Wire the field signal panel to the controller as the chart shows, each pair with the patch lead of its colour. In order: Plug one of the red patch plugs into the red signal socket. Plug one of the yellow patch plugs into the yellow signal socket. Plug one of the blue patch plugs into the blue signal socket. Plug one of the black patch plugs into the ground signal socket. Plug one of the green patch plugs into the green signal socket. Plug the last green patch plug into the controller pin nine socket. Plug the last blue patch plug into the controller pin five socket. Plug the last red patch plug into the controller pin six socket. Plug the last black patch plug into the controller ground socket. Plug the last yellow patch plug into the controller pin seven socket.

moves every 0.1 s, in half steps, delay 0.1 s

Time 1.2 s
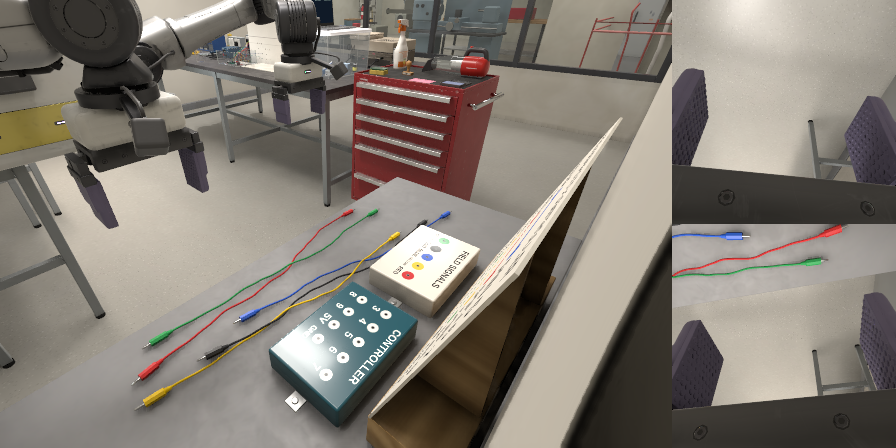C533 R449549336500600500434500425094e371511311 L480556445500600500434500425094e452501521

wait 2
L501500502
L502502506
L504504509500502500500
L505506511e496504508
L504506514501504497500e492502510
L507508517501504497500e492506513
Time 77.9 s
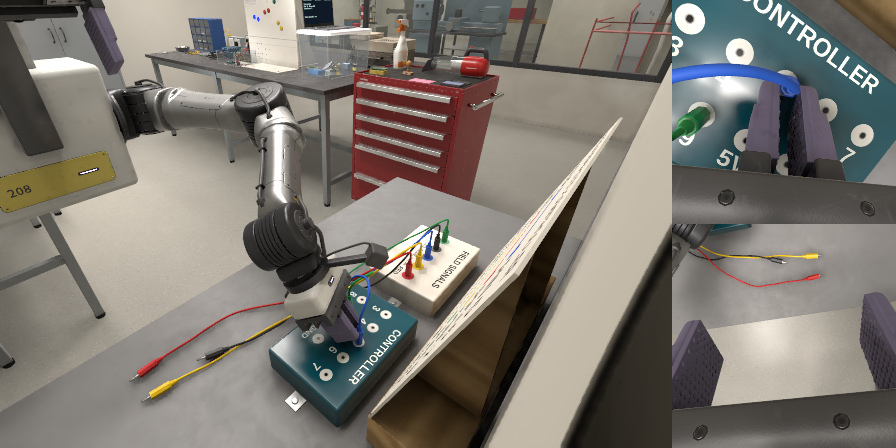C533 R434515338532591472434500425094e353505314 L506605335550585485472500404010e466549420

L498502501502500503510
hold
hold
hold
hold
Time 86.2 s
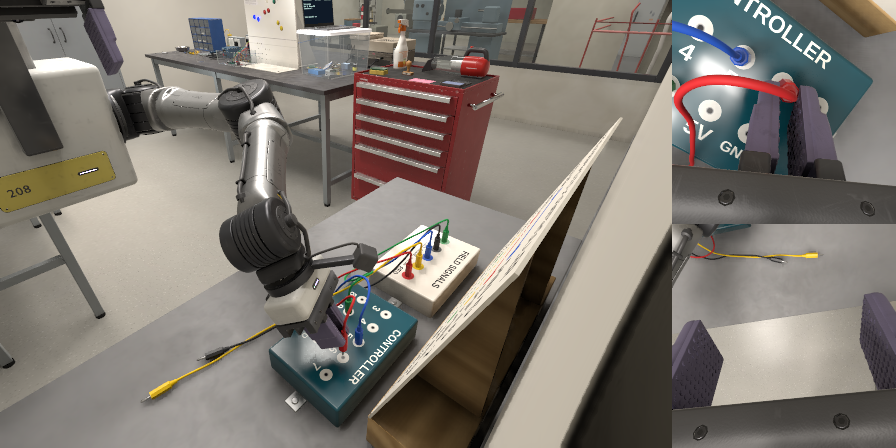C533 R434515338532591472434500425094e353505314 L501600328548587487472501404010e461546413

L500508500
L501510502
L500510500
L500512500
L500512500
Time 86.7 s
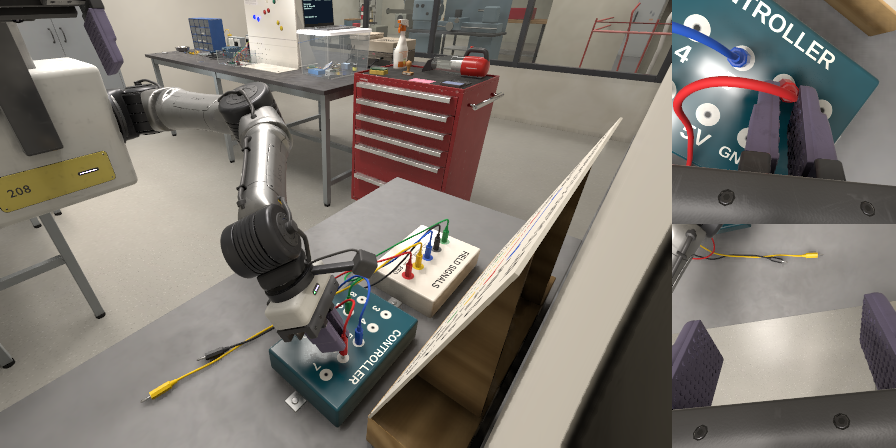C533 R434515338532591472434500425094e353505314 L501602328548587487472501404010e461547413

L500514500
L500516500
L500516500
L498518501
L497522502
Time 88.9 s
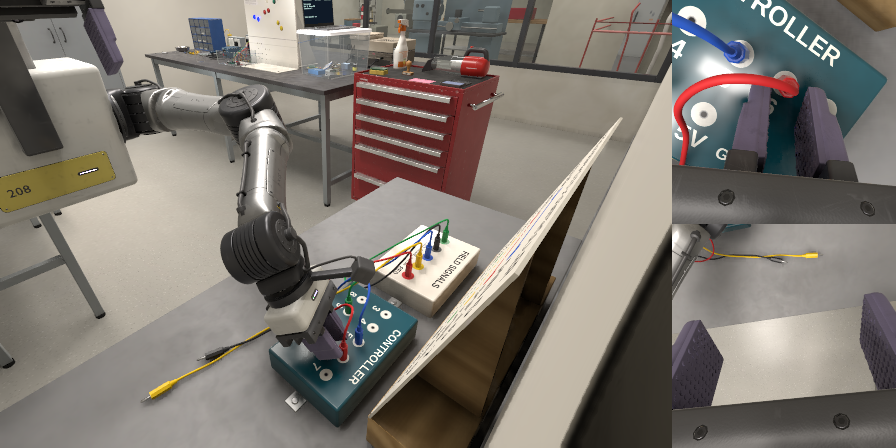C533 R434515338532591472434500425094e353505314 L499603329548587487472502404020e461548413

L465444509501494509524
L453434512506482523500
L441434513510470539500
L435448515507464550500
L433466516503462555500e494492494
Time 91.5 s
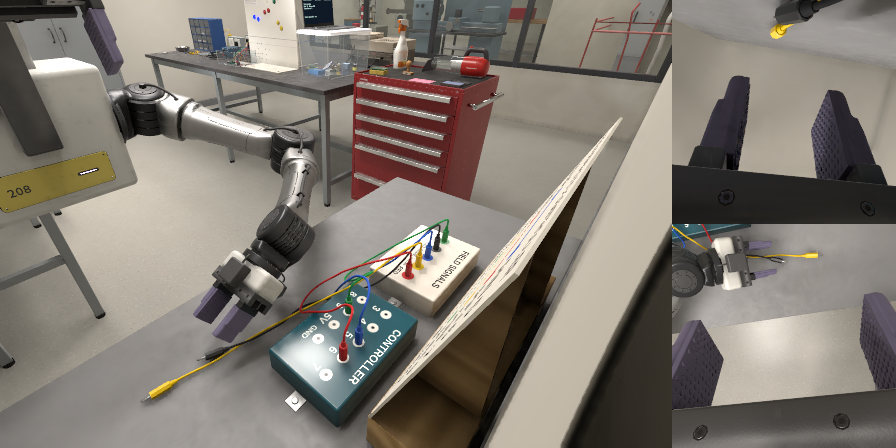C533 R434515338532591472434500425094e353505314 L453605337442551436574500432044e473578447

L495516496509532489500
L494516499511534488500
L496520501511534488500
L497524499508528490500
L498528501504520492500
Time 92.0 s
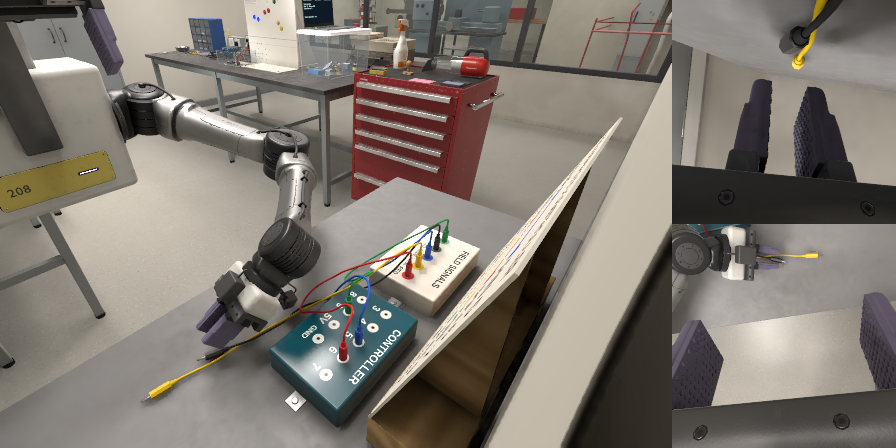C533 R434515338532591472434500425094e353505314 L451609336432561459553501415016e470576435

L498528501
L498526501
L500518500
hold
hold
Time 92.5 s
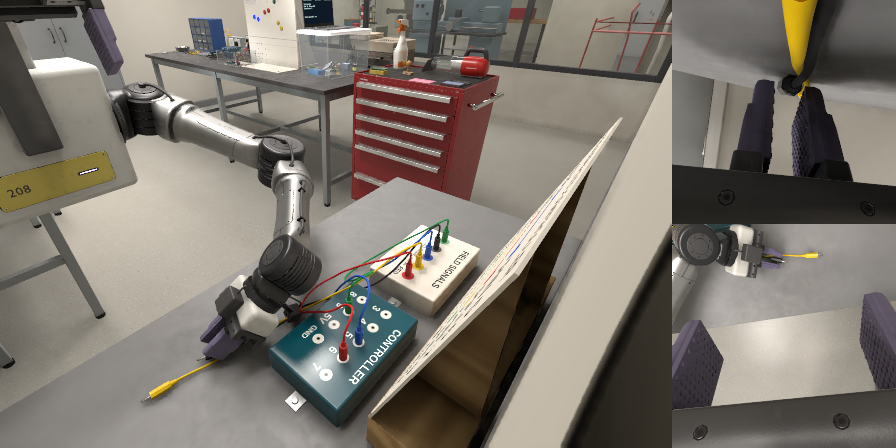C533 R434515338532591472434500425094e353505314 L451616336431564466545501411016e469578432

L500500500500500500484
hold
hold
hold
hold
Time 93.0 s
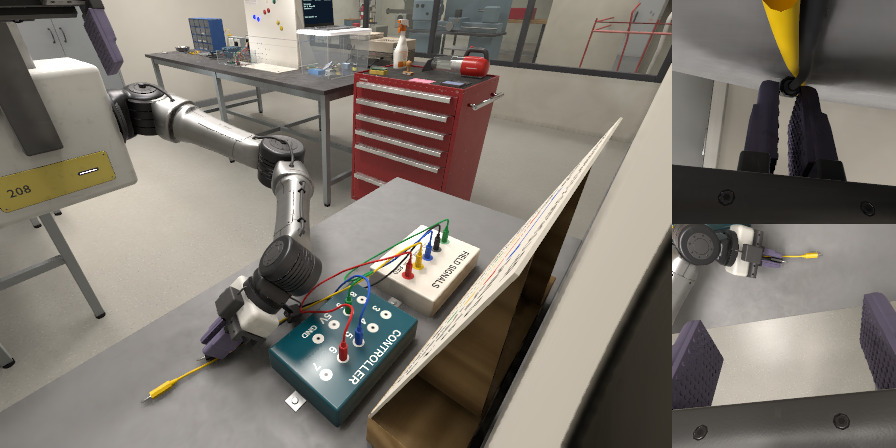C533 R434515338532591472434500425094e353505314 L451616336431564466545501411011e469578432

hold
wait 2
L500484500501502497500
L502464499503504493500
L505442497508508483500
L509430496514516471500e500418471
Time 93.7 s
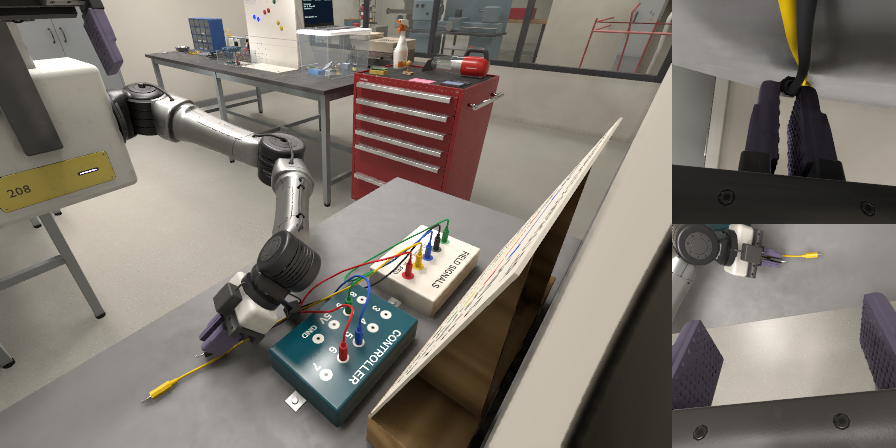C533 R434515338532591472434500425094e353505314 L451612336432566467544500410010e469576431

L523426494519524456500
L538434496519528446500
L548448497518530440500
L553460500515532437500
L554470502513532436500
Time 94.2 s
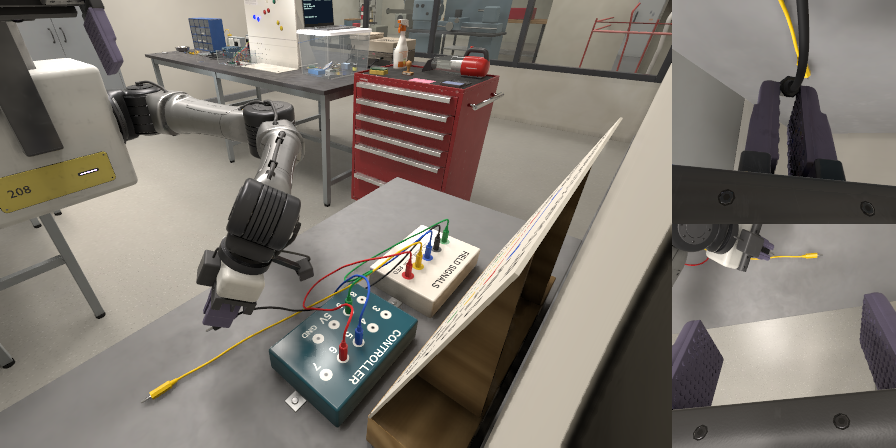C533 R434515338532591472434500425094e353505315 L458596335459590489525500403010e466554421

L557476503509532434500
L558482504504532435500
L558486507500532435500e497452507
L559494509497530435500e502458518
L559500509494530437500e507468524
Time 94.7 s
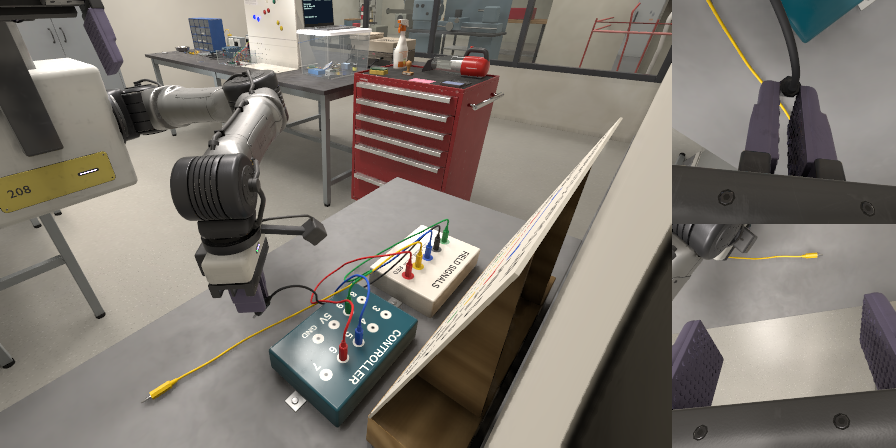C533 R434515338532591472434500425094e353505314 L473590336514599500496500400010e463540417

L558514507492530441500
L554526505490526449500
L544540502491518465500
L532544498495510482500
L521540496
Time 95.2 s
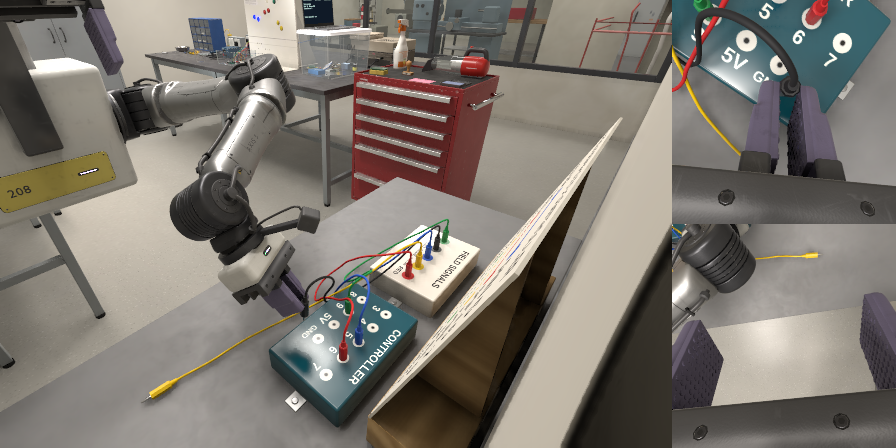C533 R434515338532591472434500425094e353505314 L487594337557581485473501404010e465537423

L515530497
L509516499
L503504501
L500500500499500498500
hold
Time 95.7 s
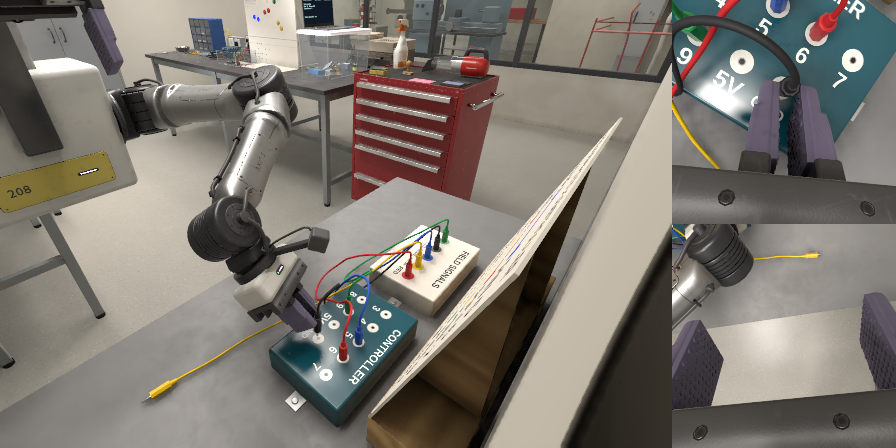C533 R434515338532591472434500425094e353505314 L491601337558579483472500404010e466541423

hold
hold
L500502500501500497500
L500504500499500496500
L497506499499500496500
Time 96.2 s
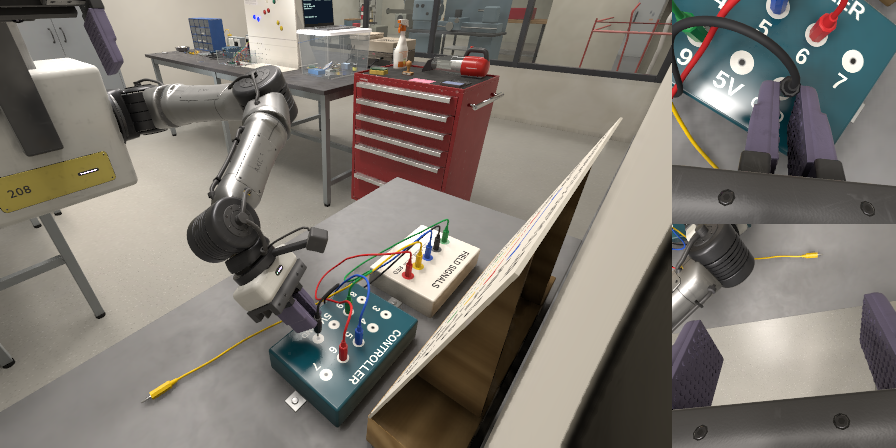C533 R434515338532591472434500425094e353505314 L491601337560578483472501404010e466541423

L498508501
L500510500
L501510502e499498498
L500512500
L499512498499500503500
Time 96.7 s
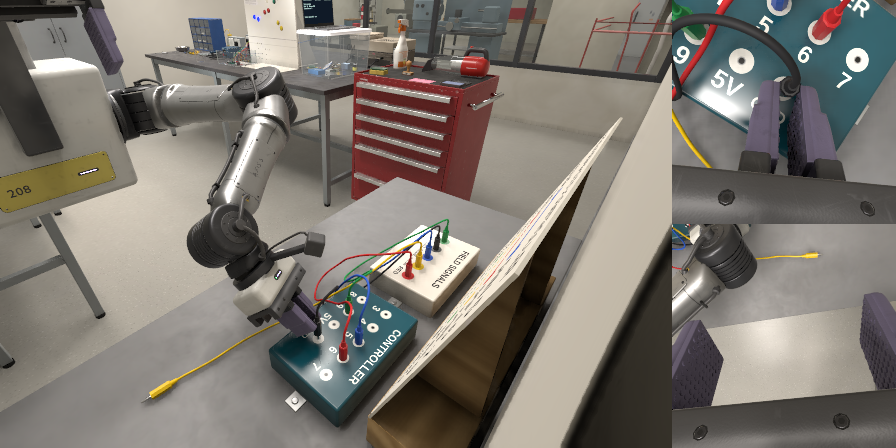C533 R434515338532591472434500425094e353505314 L491603337561577483472501404010e466542422

L497510499503500512500
L496504501506500523500
L494502502507500529500
L491502501508500530500
L491502501510500529500
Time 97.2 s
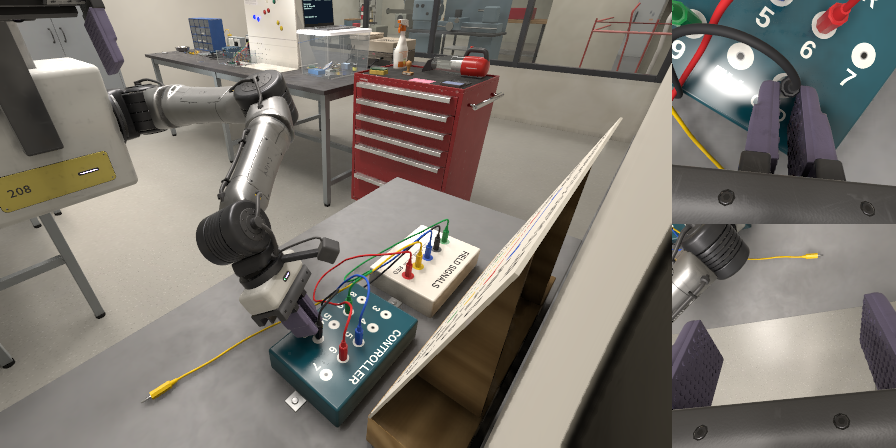C533 R434515338532591472434500425094e353505314 L491604337549586486472500404011e466543422

L492504503508500526500
L494508502502500511500
L497512502497500492500
L497516502497502488500
L497518502498502494500
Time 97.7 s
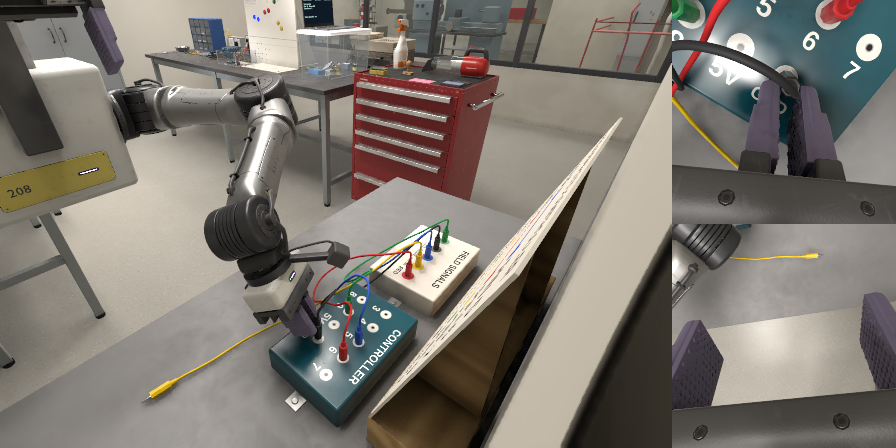C533 R434515338532591472434500425094e353505314 L490604337543589488472500404010e466545422

L497520502
L498520504500500500500
Le499498498
L498516504
hold
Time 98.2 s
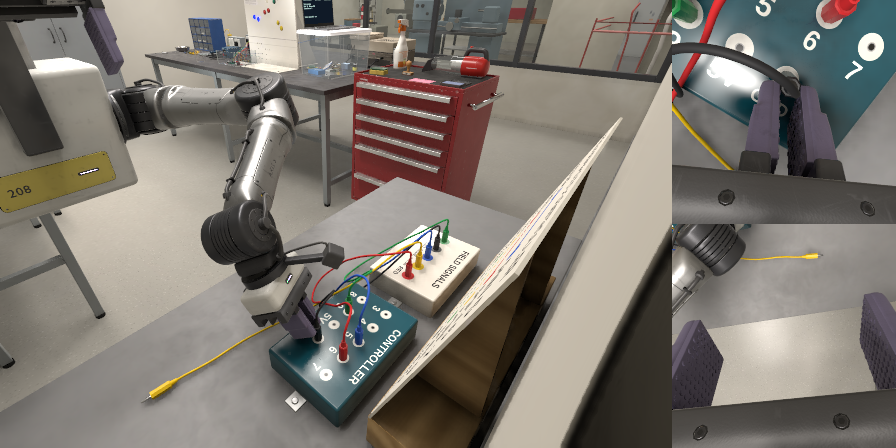C533 R434515338532591472434500425094e353505314 L490605337545588487472500404010e466544422

hold
L498508501
L498502501502500503515
L498500501502500503510
hold
hold
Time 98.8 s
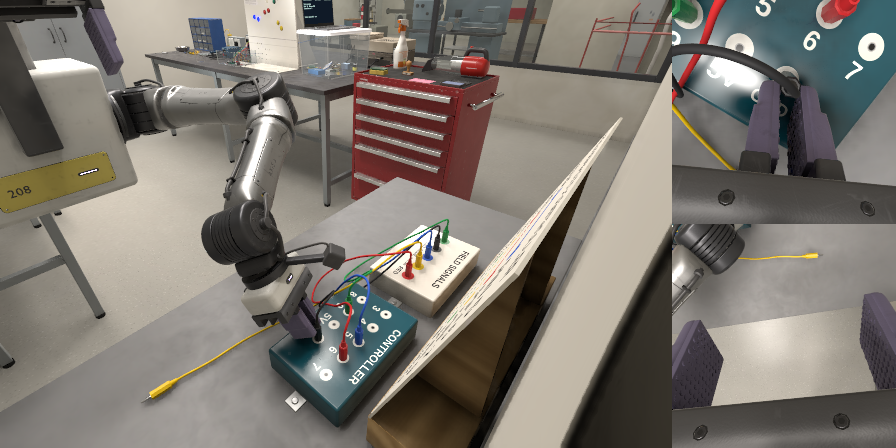C533 R434515338532591472434500425094e353505314 L490605337545589487472500404010e466544422

hold
L500500500
hold
hold
hold
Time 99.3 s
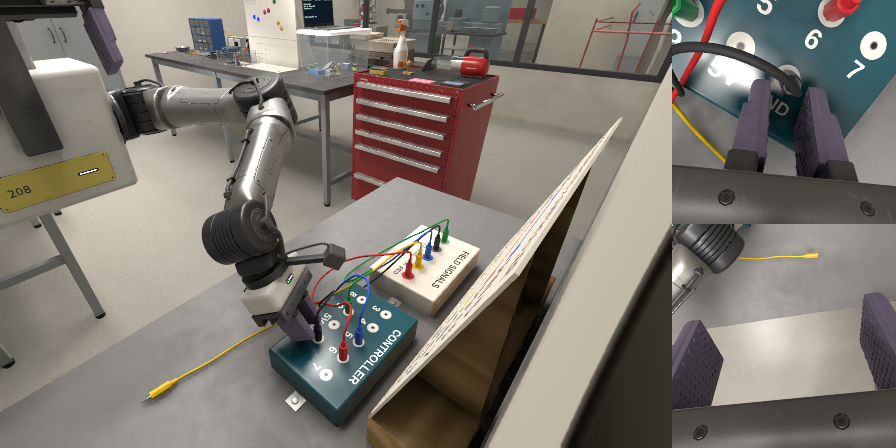C533 R434515338532591472434500425094e353505315 L490605337544589488472501404020e466544422

L492486503
L485470503
L477452506501498502500
L470444508503492508524
L452434508504482521500
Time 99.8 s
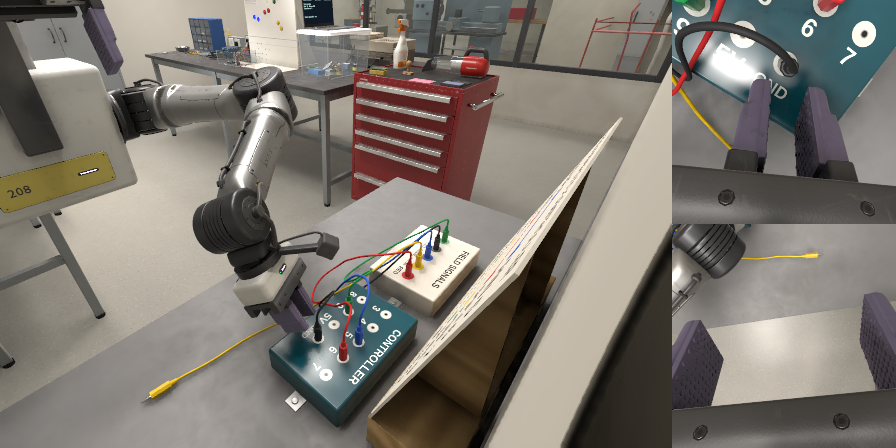C533 R434515338532591472434500425094e353505314 L487600338544589488472501404020e466541423

L438432505507472536500
L429446502508464548500e485480481
L426464497505462554500
L423482489501460555500
L424492484499460556500
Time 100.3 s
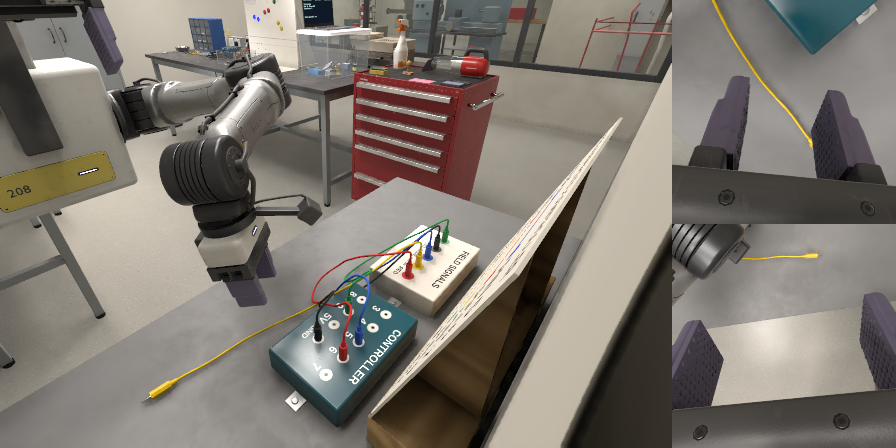C533 R434515338532591472434500425094e353505314 L471585339515599499497500400044e463535421

L424496476493460555500
L427498474488460554500
L430500475485460553500
L432504474482460553500e518544519
L437514470477458552500e522552529
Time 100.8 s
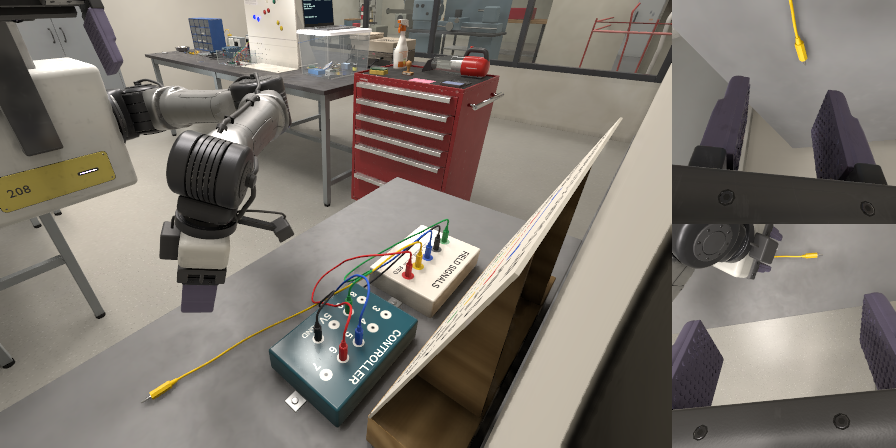C533 R434515338532591472434500425094e353505314 L452584333468594489532500405044e465544420

L444526470473458549500e524564539
L457542471469458547500
L468552473467460544500
L482560476468466536500
L494564480473472528500
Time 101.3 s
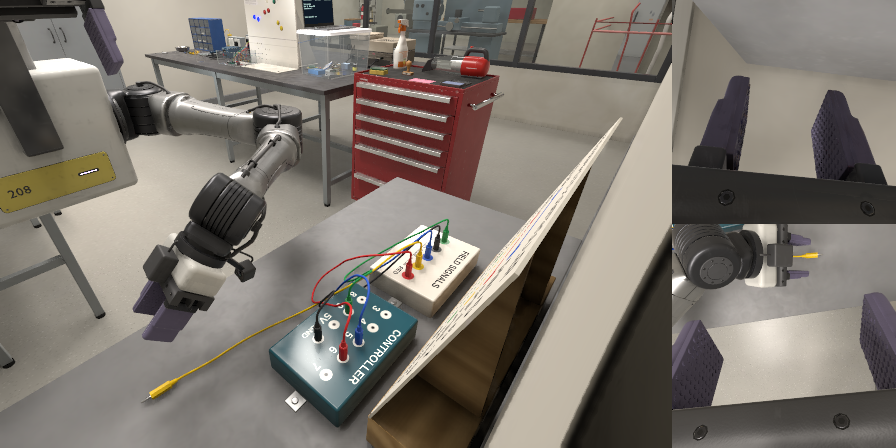C533 R434515338532591472434500425094e353505315 L439591325443567453564501423044e470562429

L501560483481480518500
L501548487488488511500
L502528492
hold
hold
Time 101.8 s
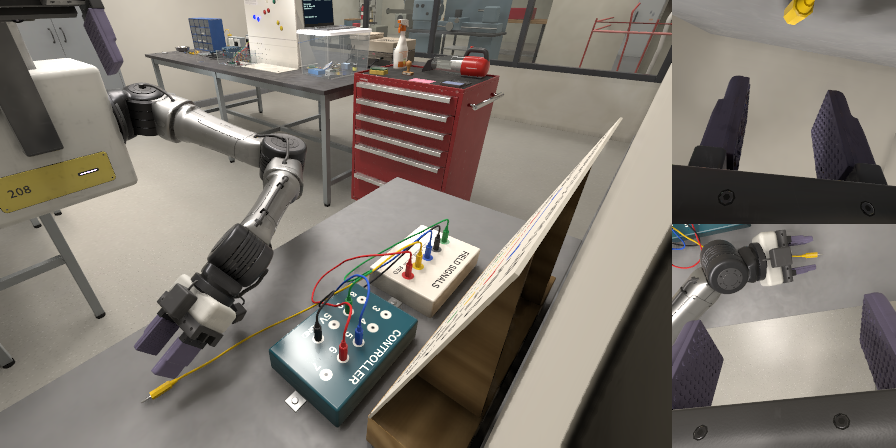C533 R434515338532591472434500425094e353505315 L438604322443550435575501434044e469578433

hold
L496518498500508500475
L492536496500514500500
L491548494500514500500e484528480
L496546498499510498500
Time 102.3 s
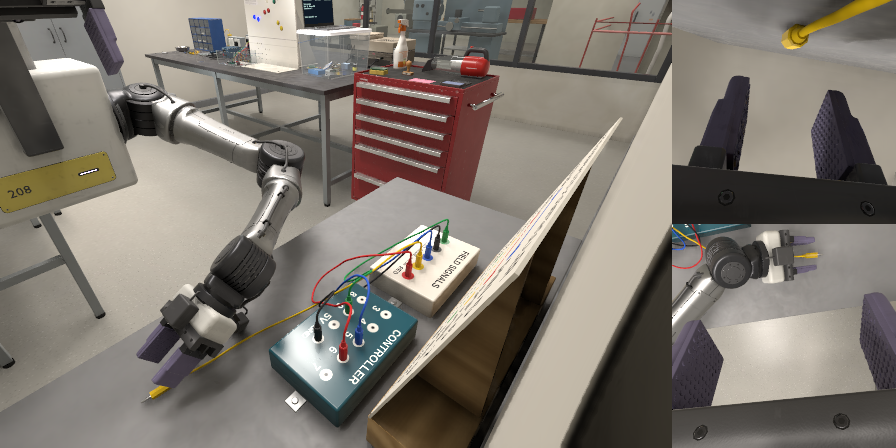C533 R434515338532591472434500425094e353505315 L437609321439550439571501430043e468581431

L500538500499506498500
L503528501
L502512499
L500504500
L500504500502500499480
hold
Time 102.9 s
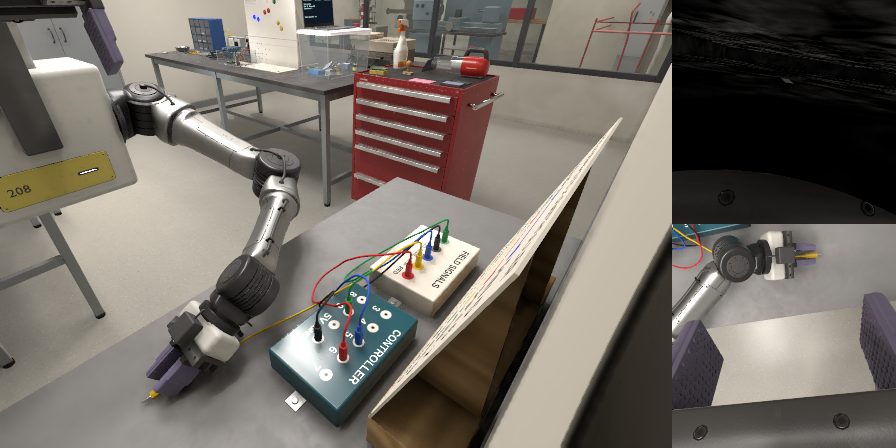C533 R434515338532591472434500425094e353505314 L437616321437550441568500427020e465585429

hold
hold
hold
hold
hold
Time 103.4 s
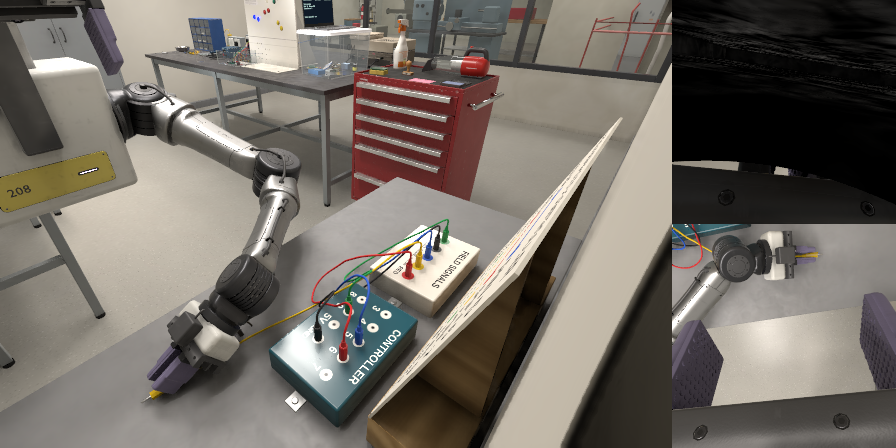C533 R434515338532591472434500425094e353505314 L437616321437550441568500427010e466585429

hold
L500488500
L502468499503502498500
L505442497508508490500
L516428494515516480500
L534424494524526467500
L554432495532534457500
